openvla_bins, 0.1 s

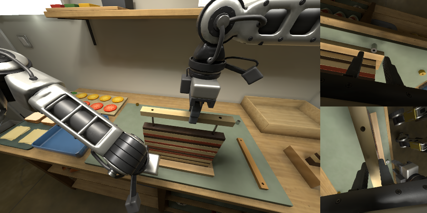R 93 26 304, 0 79 61, -18 60 -78, 23. L -53 212 378, 6 58 81, -98 -11 15, 43. Base. Head 0 38. Camera 503, 0 -79 -61

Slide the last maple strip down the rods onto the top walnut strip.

129 129 129 128 128 128 1 128 128 128 128 128 128 99 128 128 128 128 128
